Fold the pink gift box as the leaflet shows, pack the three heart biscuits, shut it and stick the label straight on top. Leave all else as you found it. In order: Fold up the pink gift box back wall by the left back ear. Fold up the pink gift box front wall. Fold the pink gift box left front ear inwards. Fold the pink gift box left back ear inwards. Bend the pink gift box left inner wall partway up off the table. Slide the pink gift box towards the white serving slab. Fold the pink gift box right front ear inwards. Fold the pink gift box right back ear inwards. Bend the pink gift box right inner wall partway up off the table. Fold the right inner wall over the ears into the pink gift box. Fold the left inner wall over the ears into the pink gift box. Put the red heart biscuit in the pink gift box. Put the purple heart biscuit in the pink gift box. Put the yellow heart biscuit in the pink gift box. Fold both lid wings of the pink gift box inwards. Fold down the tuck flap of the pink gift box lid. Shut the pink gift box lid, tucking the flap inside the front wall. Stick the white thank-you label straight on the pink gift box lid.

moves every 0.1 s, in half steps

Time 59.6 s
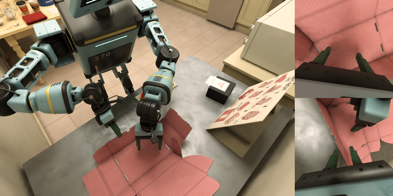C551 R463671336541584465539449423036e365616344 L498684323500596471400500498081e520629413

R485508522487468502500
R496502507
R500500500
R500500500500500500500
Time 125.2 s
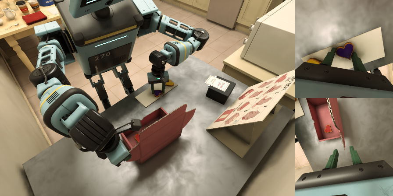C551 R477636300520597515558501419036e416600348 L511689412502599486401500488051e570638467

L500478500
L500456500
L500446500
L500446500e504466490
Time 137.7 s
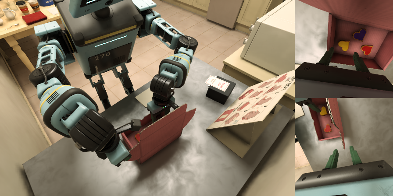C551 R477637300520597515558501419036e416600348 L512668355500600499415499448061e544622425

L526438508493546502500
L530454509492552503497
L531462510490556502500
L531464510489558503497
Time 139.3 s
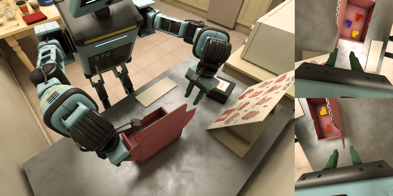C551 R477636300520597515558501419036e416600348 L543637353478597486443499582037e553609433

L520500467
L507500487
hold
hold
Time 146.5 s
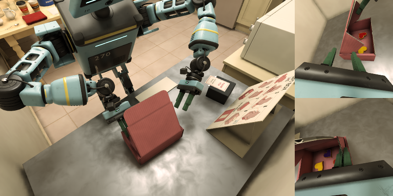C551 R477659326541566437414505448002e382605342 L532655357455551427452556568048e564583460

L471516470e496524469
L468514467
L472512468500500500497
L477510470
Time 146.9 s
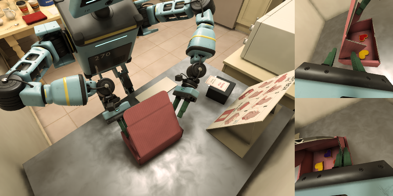C551 R476659326541566437414505449002e382605342 L526658350454551427453556569045e562587453

L479512472500500500492
L485508475
L488502481499500501492
L493500485
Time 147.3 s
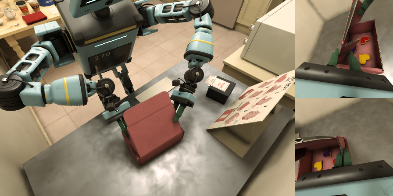C551 R476659326540566437414504449002e382605342 L523660345454551427453556569030e560589448

L497500489499498499492
L500498492
L500500497500500500492
hold
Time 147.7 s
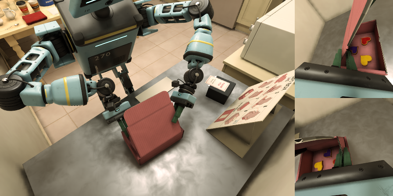C551 R477659326541566437414504449002e382605342 L522660344454551427453556568015e559589447

L500500500500500500494
hold
L501500499500500500497
hold
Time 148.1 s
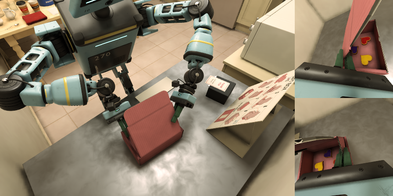C551 R477659326541566437414504449002e382605342 L522660344454551428454556569007e559589447

hold
L501500499
L501500499499498501497
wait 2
R499500501501500499526
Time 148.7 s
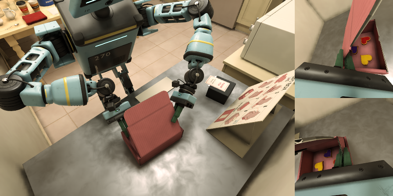C551 R477659326541566437414504449004e382605342 L522660344454552428454555569007e559588446

hold
hold
hold
R496490504499496501500
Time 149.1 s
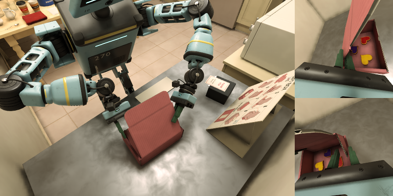C551 R477659327541566438414505448028e382605342 L523660344454552428454555569007e559588446

R486470517500488503500
R472454523500478506534
R454448520500468508500
R445450503500460511500
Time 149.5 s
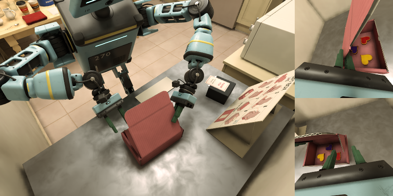C551 R469649331550568446426501433055e371601344 L523660344454552428453555569007e559588446

R446458484500454514500e400470532
R460462473502450516500e423472532
R488460469502450516500e464482518
R513458469500450514500e499484504
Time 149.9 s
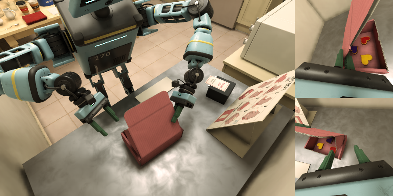C551 R463639325559574467456495410062e355596349 L522660344454552428454555569007e559588446

R525454468500450514500
R529452470500448514500
R533450471500446514500
R536450471502444516500
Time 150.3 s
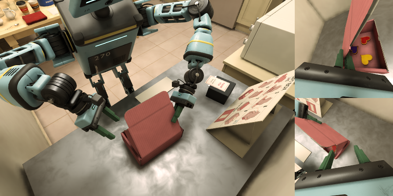C551 R469628318559580491495492400062e363593347 L522660344454552428453555569007e559588446

R548456487502442516500
R564468508500442514500
R582484533499446513500
R595500557499452513500
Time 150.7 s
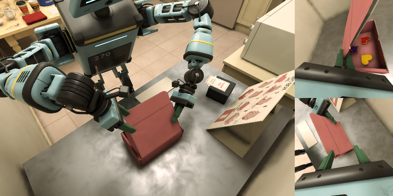C551 R485622322549586515537495407062e386591344 L522660344454552428453555569007e559588446

R595510565499460510500e621492512
R591512564500466508500
R573514550500478506500
R553518537499492501500
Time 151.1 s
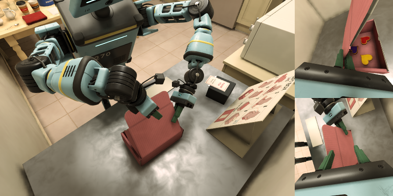C551 R503625335540588525557497418062e410591348 L523660344454551428453555569007e559588446

R529512519
hold
hold
R500500500
hold
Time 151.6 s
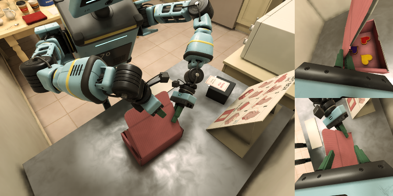C551 R506626336540588524556497417062e413592349 L522660344454552428453555569007e559588446

R500504500
R497516503501498501500
R492526509503496503500
R486528517
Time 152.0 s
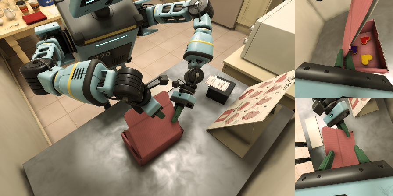C551 R505630338539588526558498418062e412594348 L522660344454552428453555569007e559588446

R482526522e471502489
R481536523e473508488
R484546523e474512489 L501498499499498501500
R486556517
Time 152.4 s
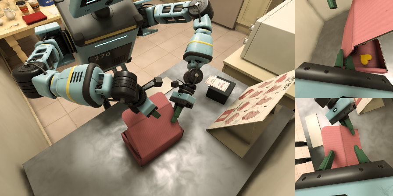C551 R501637342539588526558498418062e406595346 L522661344454552427454556569007e559589446

R492558509
R499556499
R505550491500498500497
R510544487
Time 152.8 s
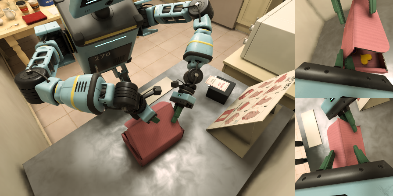C551 R502647342539588527558499419059e405601345 L522660344455552427454557569007e559589447

R511532486499500501492
R507518490
R503512497499500501497
hold
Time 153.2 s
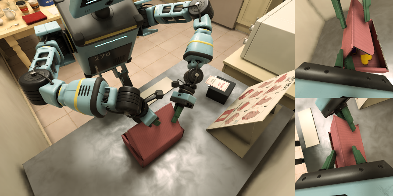C551 R503650340539588526558499419050e407603345 L523660344455551427453556568006e559589447

R500508500500500500497 L499498501499500501516
L497500503
L497504506
hold
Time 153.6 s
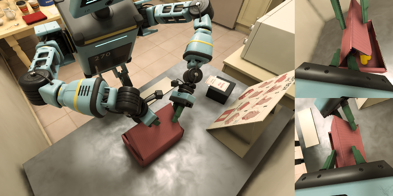C551 R503650340539588526558498419049e407603345 L522660345455551427453556568023e560590447

L504498507
L512490517
L512490514
hold
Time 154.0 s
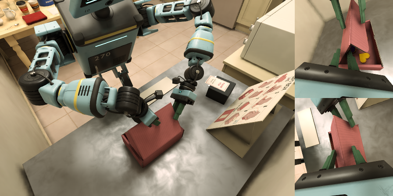C551 R503650340539588526558498419049e407603345 L523658347455551427453556568023e561588450

hold
R500500500500500500500
hold
hold
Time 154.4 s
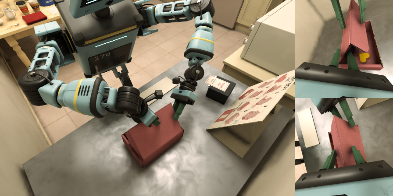C551 R503650340539588526558498419048e407603345 L524659347455551427453556568023e561588450

R500502500
hold
R500504500 L504494507
R496510504493500496500 L525472540
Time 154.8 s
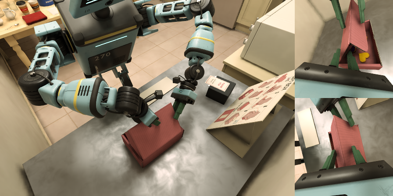C551 R503650340540588525558497419048e407603345 L524657349455551427453556568023e561588451

R493520510487500490500 L541456564
R489526514481498488500 L528468546501500501500e511472549
R489530514477498484500
R488534513473500480500
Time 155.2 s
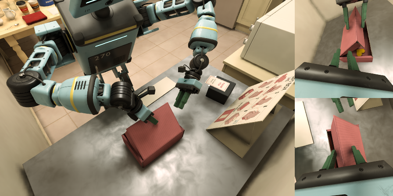C551 R500655344550586511557477421048e399603343 L529652356454551427453556568022e564582460

R486536515471500478500
R488536516471500478500e462494497
R489534514473500480500
R492530512475498482500
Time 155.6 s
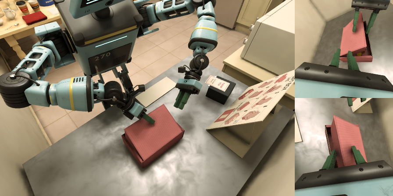C551 R498662347563578492551452429049e390602342 L529652356454551427453556568022e564582460

R495528509478498482500
R496528507478500482500
R497524506481500485500
R500512503
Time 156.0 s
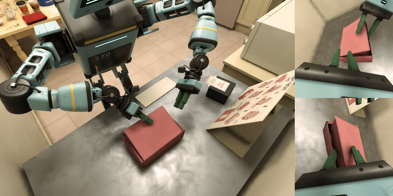C551 R497667348571568482544436437047e386610341 L529652356454551427453556568022e563582460

R501508501497500500500
hold
hold
R496510499515498514500
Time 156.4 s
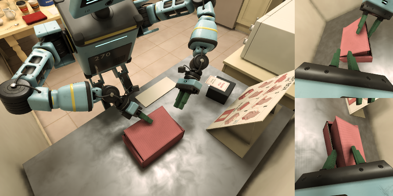C551 R497667348571569482545437437047e386610341 L529652356454551427453556568022e564582460

R491510497528496526509
R490508499533500534500e527476504
R485506507538502541517e534502502
R485504516538502541500
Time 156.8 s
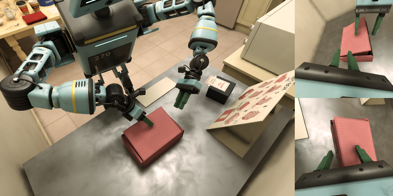C551 R494668349551586503557469424072e391605342 L529652356454551427453556568022e564582460

R486508517534502540514
R491514516525502535500
R496516510518502528504
R496520507512500519500
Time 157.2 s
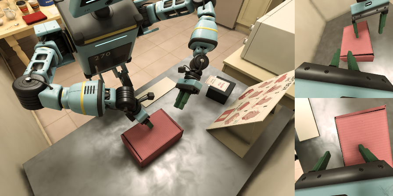C551 R493671352529594519560497420089e400606343 L529652356454551427453556568022e564582460

R499522501507500510500
R500518500 L500500500
hold
hold
